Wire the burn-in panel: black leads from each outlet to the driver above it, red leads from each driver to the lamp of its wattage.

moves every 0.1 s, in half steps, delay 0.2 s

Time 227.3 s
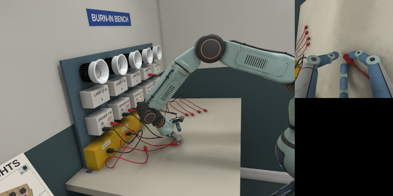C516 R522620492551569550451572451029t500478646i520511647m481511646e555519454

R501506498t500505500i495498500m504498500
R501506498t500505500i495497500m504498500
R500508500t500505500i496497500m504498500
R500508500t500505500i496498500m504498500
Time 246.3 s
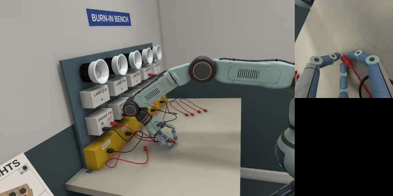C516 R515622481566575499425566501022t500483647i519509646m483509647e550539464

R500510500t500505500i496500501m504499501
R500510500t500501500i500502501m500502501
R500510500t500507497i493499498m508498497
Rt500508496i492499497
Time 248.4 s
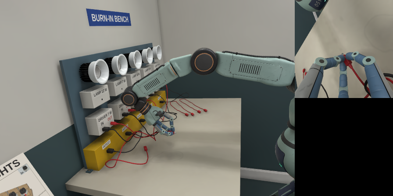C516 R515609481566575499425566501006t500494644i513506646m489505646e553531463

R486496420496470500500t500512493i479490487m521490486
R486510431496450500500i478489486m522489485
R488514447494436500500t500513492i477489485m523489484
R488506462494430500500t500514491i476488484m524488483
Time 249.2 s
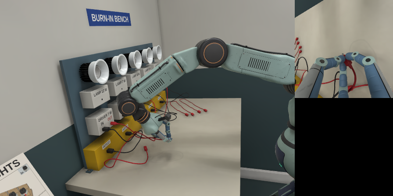C516 R508606460553577535441563450005t500495644i513505646m489504646e553521442

R479478487499428491500
R479474489500430489500
R476470490502430486500
R473464491504430484500
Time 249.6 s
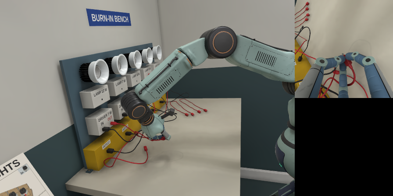C516 R504603457533575557480564426005t500495644i513505646m489504646e558513435

R470460494506432485500
R467456495508432486500
R465450496511430485500
R460444498513430484500
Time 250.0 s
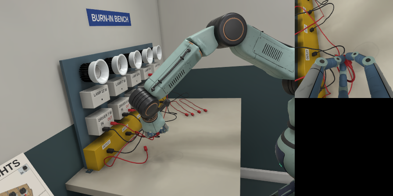C516 R497595455507572570527566430005t500495644i513505646m489504646e563504431

R456440501517434485500
R449434502521434485500
R440426503525434487500
R432420506527436488500
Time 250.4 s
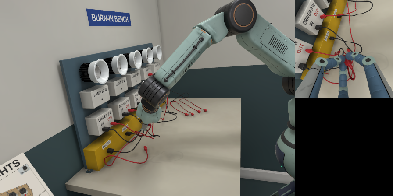C516 R487583455478565572565565461004t500495644i513505646m489504646e571495432

R428422511527444492500
R427432514528456496500
R431448514522470500500
R440466514514482504500
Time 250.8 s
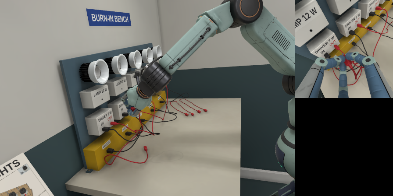C516 R472566456451555567579560508004t500495643i513505646m489504646e576490435

R453480513509490504500
R467494512505496504500
R480500507
R492502503501500503500
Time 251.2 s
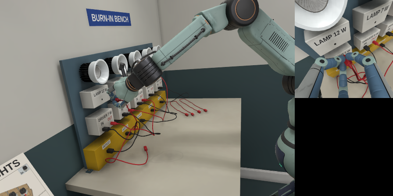C516 R459557459440547565576558529004t500495643i513505646m489504646e573492436

hold
hold
hold
hold
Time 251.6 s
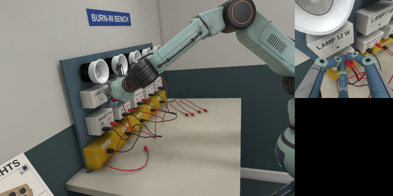C516 R456557460439545565575559529004t500495643i513505646m489504646e572494436

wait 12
R495498502
R490498504502498501500
R487498505
R488498503501498503500
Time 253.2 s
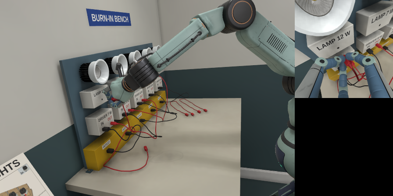C516 R455557460439545565575559530004t500495643i513505646m489504646e572494436

R488498503
R487500505
R487500505502500501500
R488500503
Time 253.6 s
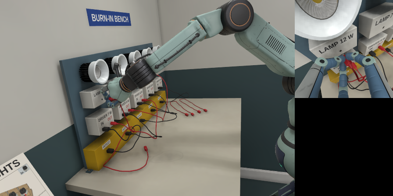C516 R452556461437543565574560531004t500495643i513505646m489504646e570495436

R490500504
R490500504
R490500504
R490500504
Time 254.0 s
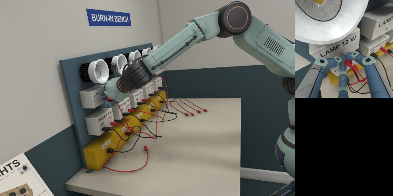C516 R450556463437543565574560532004t500495643i513505646m489504646e568497437

R487500505
R483502508t500511493i476488483m525489482
R483502510
R483504510
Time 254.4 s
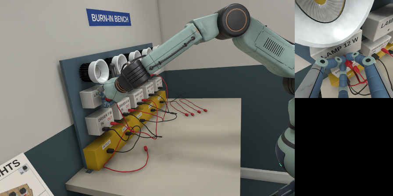C516 R448556463438543565574560531003t500497642i513506646m489503645e567499437

R483504510i474485482m526489482
Rt500510494i473484481m528489481
Rt500512492i473485481m527488481
hold
